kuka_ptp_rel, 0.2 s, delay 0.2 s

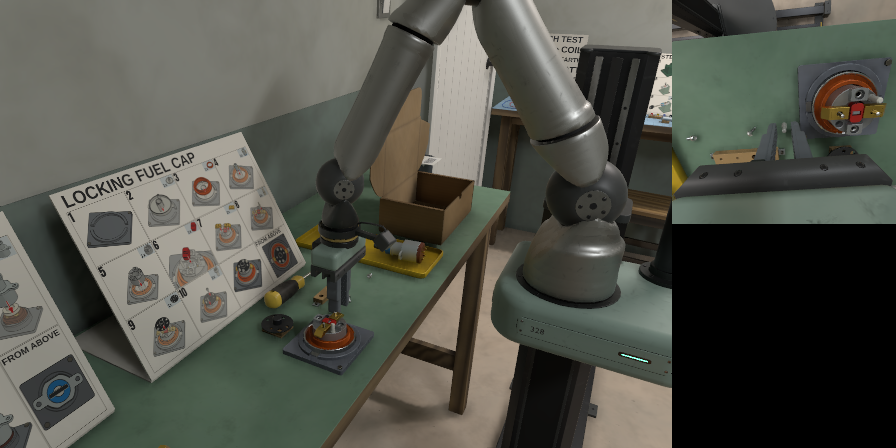R joints 73 27 12 129 -13 25 39, 220 -344 826, 0 0 -100, 100 0 0, 20. Torso joints 487. Base. Camera 915 37 1327, -80 -44 -40, -49 87 1

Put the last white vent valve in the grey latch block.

PTP_REL {A1 0.03, A2 -0.08, A3 0.02, A4 0.08, A5 0.01, A6 0.01, A7 -0.04}
GRIP(0.0)
